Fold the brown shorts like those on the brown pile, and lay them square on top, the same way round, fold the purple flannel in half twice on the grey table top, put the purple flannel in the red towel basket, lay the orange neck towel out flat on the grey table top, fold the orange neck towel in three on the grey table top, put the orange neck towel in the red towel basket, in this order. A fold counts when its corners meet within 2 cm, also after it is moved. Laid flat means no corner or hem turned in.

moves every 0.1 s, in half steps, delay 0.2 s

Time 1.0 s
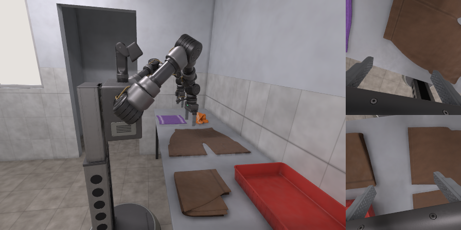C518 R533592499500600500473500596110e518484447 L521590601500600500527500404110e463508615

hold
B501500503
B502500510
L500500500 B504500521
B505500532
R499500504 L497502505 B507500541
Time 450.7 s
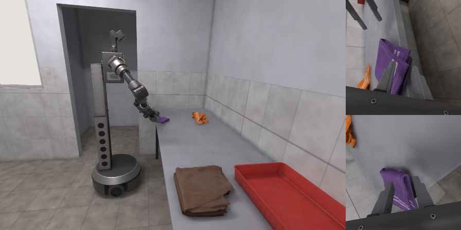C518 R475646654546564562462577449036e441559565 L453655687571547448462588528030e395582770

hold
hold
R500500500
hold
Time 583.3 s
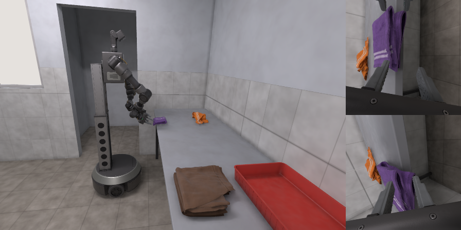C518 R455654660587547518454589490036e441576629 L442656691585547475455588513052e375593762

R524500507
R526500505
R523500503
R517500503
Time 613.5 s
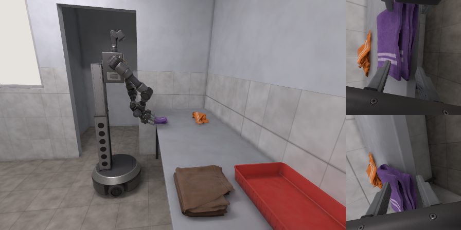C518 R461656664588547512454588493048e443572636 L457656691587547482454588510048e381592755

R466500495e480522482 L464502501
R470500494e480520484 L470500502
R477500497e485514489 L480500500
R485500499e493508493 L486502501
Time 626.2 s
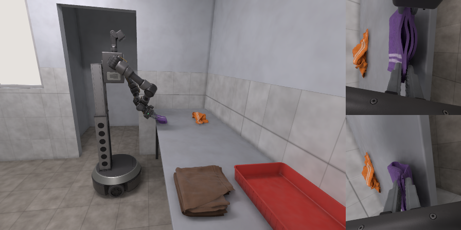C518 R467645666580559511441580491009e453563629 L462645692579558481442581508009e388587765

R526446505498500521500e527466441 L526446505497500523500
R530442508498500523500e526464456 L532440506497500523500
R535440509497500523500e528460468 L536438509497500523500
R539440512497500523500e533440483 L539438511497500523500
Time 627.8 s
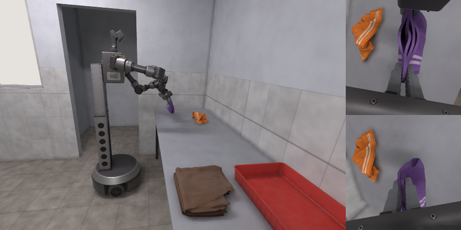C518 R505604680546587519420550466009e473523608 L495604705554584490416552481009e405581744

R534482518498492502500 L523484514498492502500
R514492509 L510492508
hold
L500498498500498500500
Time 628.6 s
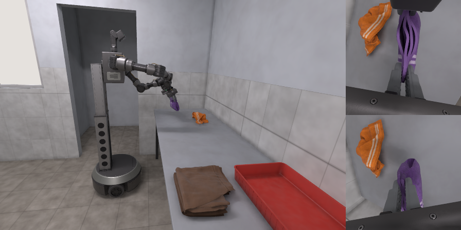C518 R515600685542588522422547459009e474519613 L502599709552585494417549474009e413575741

hold
hold
hold
hold
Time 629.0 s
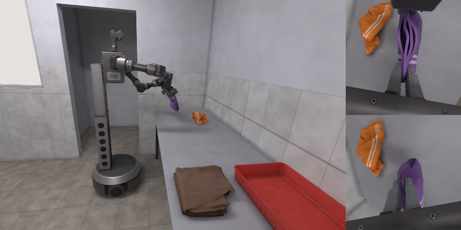C518 R515600685542588522422547459009e474519613 L502599709552585493417549474009e413575741

hold
hold
B500500499
B500500495
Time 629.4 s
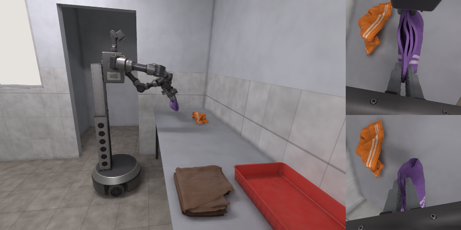C518 R515600685542588522422547459009e474519613 L502599709552585493417549474009e413575741

B500500487
B500500479
R499500496 B500500471
B500500464
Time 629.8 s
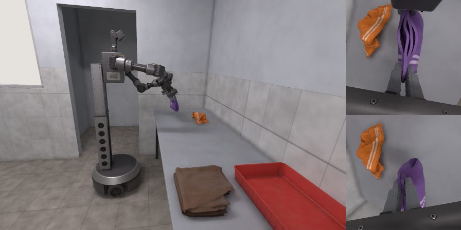C518 R515600682542588520421547461009e473519611 L503599705552585492416549476009e414575740

R499500496 B500500456
L500500498 B500500450
B500500445
R500498498 B500500439
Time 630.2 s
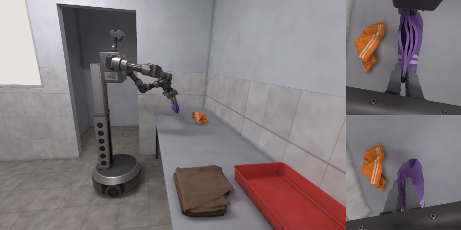C518 R515600662544588516417547470009e466519598 L505599688551585486414549485009e420575733

R499498496 L498498498500502500500 B500500434
B500500429
B500500424
L500500498 B500500421
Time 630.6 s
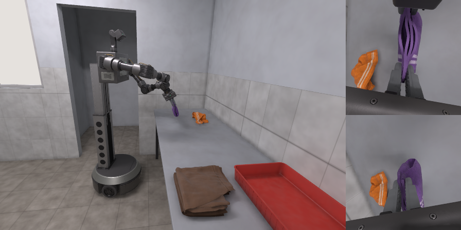C518 R510600632546588507413547485009e451519579 L505599658548585477413549501009e429575719

R498500498500502500500 B500500418
B500500415
L498498500 B500500414
B500500414
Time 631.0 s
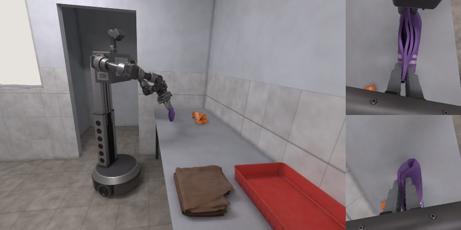C518 R496600594547588496412547506009e427519557 L498599621541585466416549522009e438575699

B500500415
B500500414
B500500415
R500498500 B500500418
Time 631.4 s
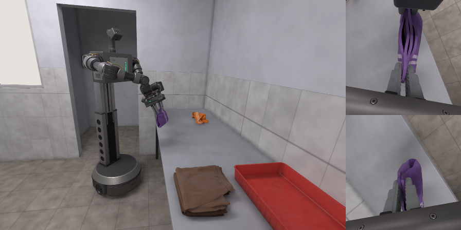C518 R472600560544588484416547528009e396519541 L480599585531585457424549542009e442575676

B500500420
B500500423
B500500428
B500500433
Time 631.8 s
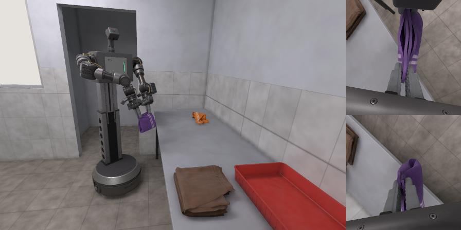C518 R441600533539588474425547547009e362519533 L455599556520585451436549559009e440575652

B500500438
B500500444
R502500502 B500500450
L503500504 B500500456
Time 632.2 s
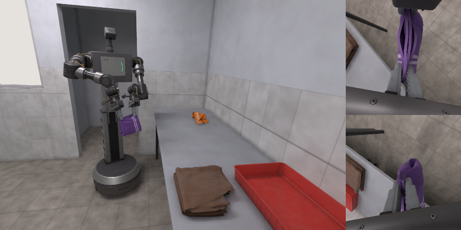C518 R412600518534588467436547561009e334519533 L431599538510585448449549570009e434575634

B500500463
R502498502 B500500471
B500500477
L502500502 B500500486
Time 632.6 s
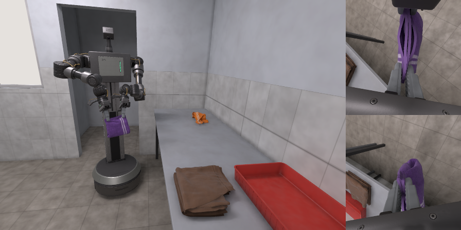C518 R393600511529588463444547568009e316519536 L414599528504585447458549576009e428575623

R502500502 L504500501 B500500493
B502500499
B505500500
B509500501
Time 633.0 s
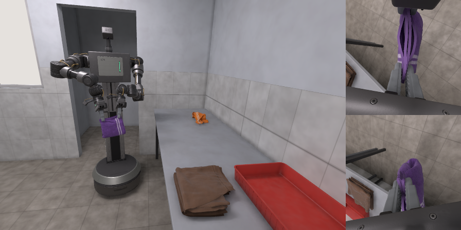C518 R387600509528588462446547570009e310519538 L409599526502585447461549578009e426575620

B513500500
B518500500
B523500500
B527500501
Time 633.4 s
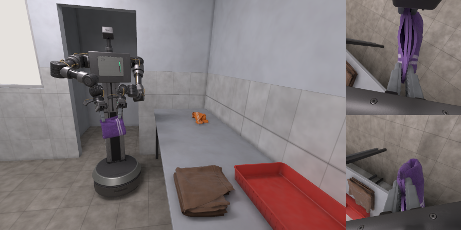C518 R389599506528588462446547570009e311519535 L411599523502585447460549578009e427575617

B530500500
B534500500
B538500500
B541500500
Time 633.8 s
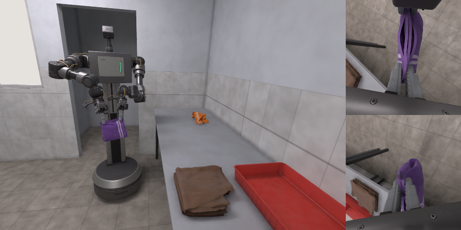C518 R394600495528588462446547570009e316519525 L415599512502585447460549578009e432575607

B545500500
B549500500
B552500500
B554500500
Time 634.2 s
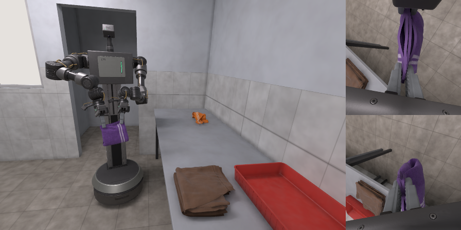C518 R401599479528588462446547570009e322519509 L422599495502585447460549578009e438575591

B558500500
L500500500 B560500500
B563500500
B564500500
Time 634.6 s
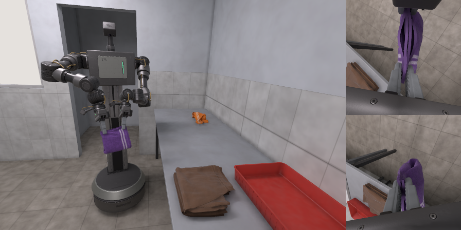C518 R410599457528588462446547570009e331519488 L432599474502585447460549578009e447575570

B566500500
B569500500
B571500500
B572500500
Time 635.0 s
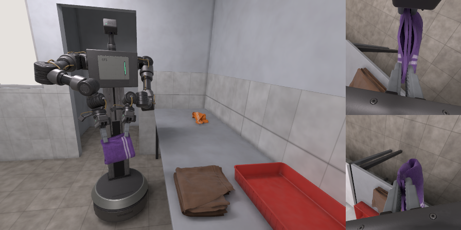C518 R421600432528588462446547570009e342519463 L443599448502585447460549578009e458575545

B573500500
B572500500
B574500500
B574500500
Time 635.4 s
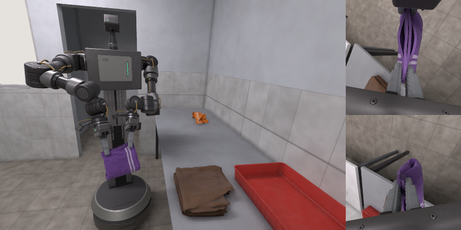C518 R434600403528588462446547570009e354519435 L455599420502585447460549578009e470575517

B575500500
B573500500
B574500500
B573500500
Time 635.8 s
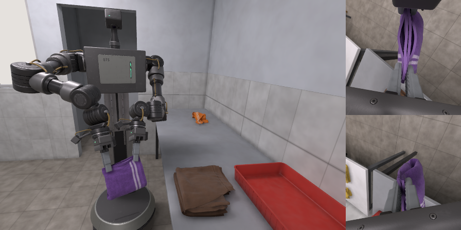C518 R446600375528588462446547570009e367519407 L467599391502585447460549578009e483575488

B571500500
B570500500
B569500500
B568500500
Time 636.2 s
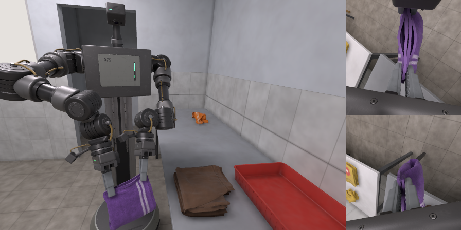C518 R459600346528588462446547570009e379519378 L480599363502585447460549578009e495575460

B566500500
B563500500
B561500500
B559500500
